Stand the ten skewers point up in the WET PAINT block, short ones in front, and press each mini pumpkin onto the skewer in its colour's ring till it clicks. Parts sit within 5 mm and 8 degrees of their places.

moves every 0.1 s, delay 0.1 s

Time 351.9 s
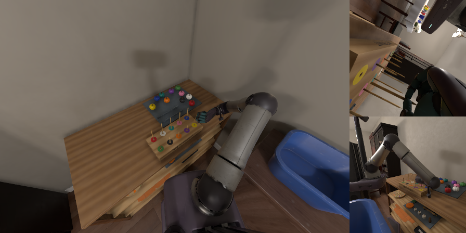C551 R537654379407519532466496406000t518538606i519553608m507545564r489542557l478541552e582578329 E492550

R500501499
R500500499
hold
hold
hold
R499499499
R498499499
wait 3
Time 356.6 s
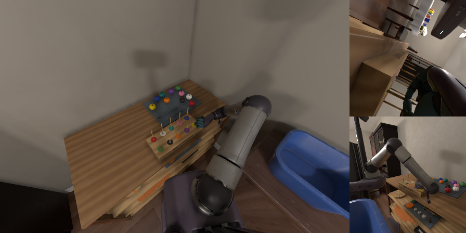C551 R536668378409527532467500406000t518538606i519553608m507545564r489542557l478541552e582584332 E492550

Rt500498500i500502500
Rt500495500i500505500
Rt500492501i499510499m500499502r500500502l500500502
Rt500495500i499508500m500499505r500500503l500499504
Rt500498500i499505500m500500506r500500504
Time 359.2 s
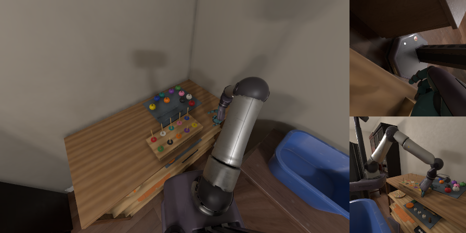C551 R573668389448582525541549423059t515496625i515598625m506544574r490540566l479539559e562560328 E492550

R526478552523474476500
R519475554523473478500
R514473556523472480500
R507470557523471481500
R500469557523470482500
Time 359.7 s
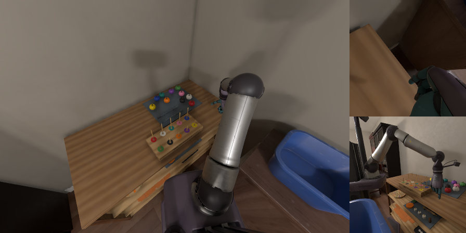C551 R583660411463586535578549461059t515496625i515598625m506544574r490540566l479539559e556557327 E492550

R492469556523469483500e494497499
R485469555522468484500e497499499
R478469553521467485500
R472469550520466485500
R464471546519465486500
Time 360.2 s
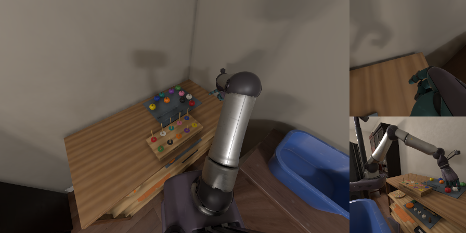C551 R579648433464582544593534512059t515496625i515598625m506544574r490540566l479539559e555557327 E492550

R458474541518464487500
R452478535516464488500
R448482529515463488500
R443487523513462489500
R441491517512462489500
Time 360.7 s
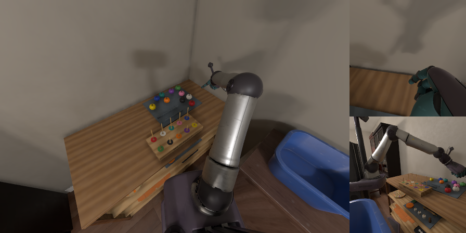C551 R561638448457580542578510561059t515496625i515598625m506544574r490540566l479539559e559559327 E492550

R439496510511461489500
R439501504510461489500
R439507497508461489500e545540507
R440512491507461489500e543546509
R443518484505461489500
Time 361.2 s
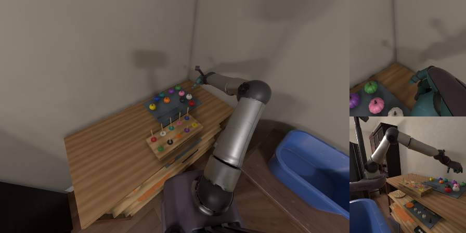C551 R537639451451583527536491593059t515496625i515598625m506544574r490540566l479539559e574570330 E492550

R446524478503460489500
R450531473501460488500
R455538468500460487500
R461544464499462486500
R467548461498463486500
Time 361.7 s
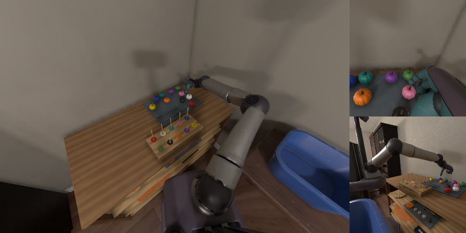C551 R517651441458590504481486597059t515496625i515598625m506544574r490540566l479539559e583589334 E492550

R474548462497467487500
R482545465496471488500
R489537472496478490500
R493528479497484492500
R496516487498490495500e497511504
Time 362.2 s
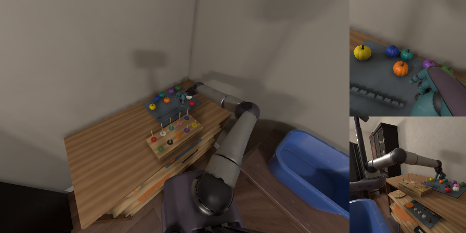C551 R509669427476596486442497582059t515496625i515598625m506544574r490540566l479539559e582599338 E492550

R498508493
hold
hold
hold
R500508499
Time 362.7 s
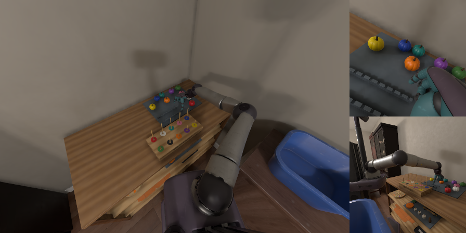C551 R508672424480597484437500578059t515496625i515598625m506544574r490540566l479539559e581601339 E492550

R501517499
R501525499
R501527499
R500524499
R500520499t500504500i500495500
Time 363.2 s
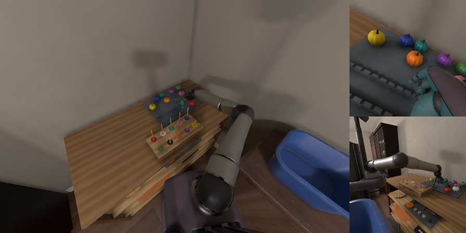C551 R508680424480597483437500578059t515496625i515598625m506544574r490540566l479539559e581606340 E492550

R500513499
R500508499i500496500
R500505499t500503499i500496498
R500503499t500503500i500496497
Rt500504499i500494493
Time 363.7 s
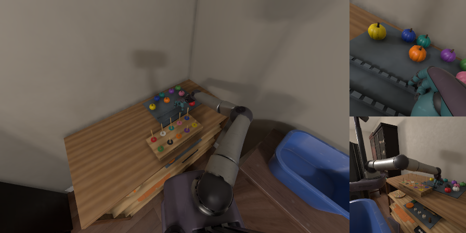C551 R509684424480597484437500578051t515500624i515589624m506544574r490540566l479539559e581608340 E492550

R499502499t500507495i500495492
Ri500499498
Rt499508493i500501503
Rt499506492
Rt500507498i501492498
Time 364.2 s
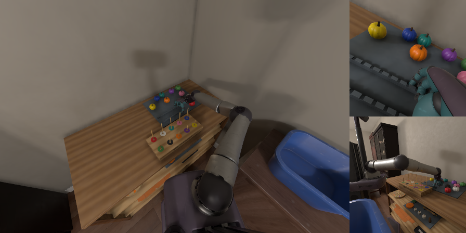C551 R508685424480597484437500578043t515508617i515588621m506544574r490540566l479539559e581608340 E492550

Rt500514501i501482495m500500497r500500497l500500498
Rt501522501i502474493
Rt502525498i503475494m500500497r500500497l501500497
Rt502526496m500500497r500500497l501501497
Rm500500497
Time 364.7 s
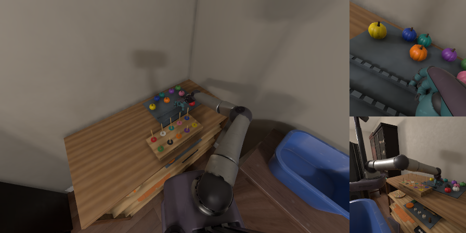C551 R508685424480597483437501578041t515509618i515585619m506544570r490540562l479539556e581608340 E492550

Rm500500497r500500497l500500498
R497499498501501501500m500500497r500500497l500500498
R492499494501502501500
R486499491m500500497r500501497l500501498
R481499488501502500500
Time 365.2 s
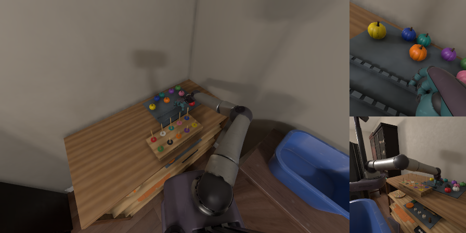C551 R507685424480597484438500579040t514510618i515586619m506544566r490541558l479540553e580607340 E492550

R478499487501502500500t504524495m500500497l500501498e495491502
R478499487501503501500
R477499486500503501500m500501498r500501499l500501499
R475499485500504501500
R472499483501505501500
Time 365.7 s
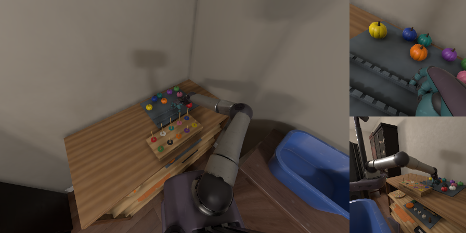C551 R499685419479597484441501581040t515511618i515587619m506545562r490542556l478542551e578602341 E492550

R470499481501505501500
R470499480501505501500
R470499481501505501500
R470499482501505500500
R472499483501505500500
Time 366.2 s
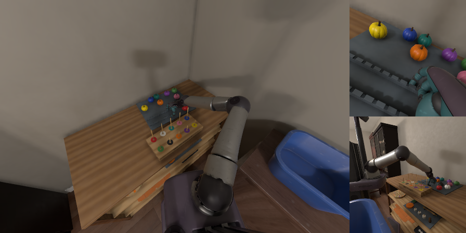C551 R488685413478597486447500585040t515511618i515587619m506545562r490542556l478542551e570591342 E492550

R477499485500504500500
R485499490500503501500i503473495r499501499
hold
hold
hold
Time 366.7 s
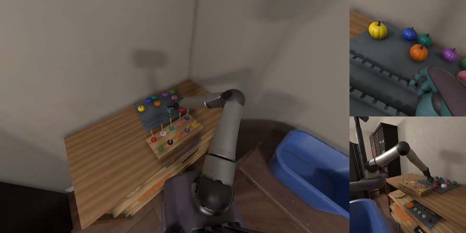C551 R483685409478597487451501587040t515511618i515587619m506545562r489543556l478542551e563585343 E492550

hold
Rt501512498i501486499
R498499498t501500500i500499500
Rt500499503i500502503
Rt499498505i501503506
Rt501492506i501509506m500499503r500499502l500499501
Rt501488504m500499506r501497503l501497503
R501502498t501486502i500504501r500498506l500499504
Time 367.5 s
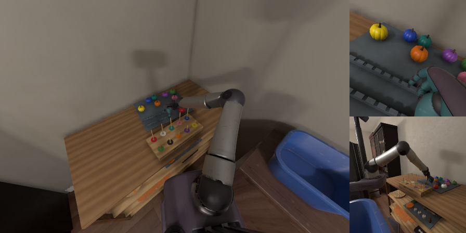C551 R482684410477597487451500587048t515507624i515596625m506544564r490542557l478541551e563584343 E492550

Rt502486499m500500506r500499504l501499503
Rt501489498m500500506r500500503l500501504
Rt499496499i499497501m500500506r500500505l501499505
Rt498514502i500485502m500500501r500500503l501500502
Rt499527503i501473502m500500497r500501499l501500498
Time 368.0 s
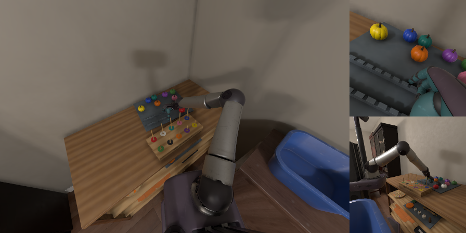C551 R482684409477596487451500587064t516492624i515598626m506544574r490540564l478539558e563584343 E492550

Rt500532501i501469500r500500497l501500497
Ri501476499m500500497r500500497l501500498
Rt499518500i501481499m500500497r500500497l500500498
R501503498t499512499i501486499m500500497l500500498
R501502498t499507500i501490500m500500497r500501497l500500498
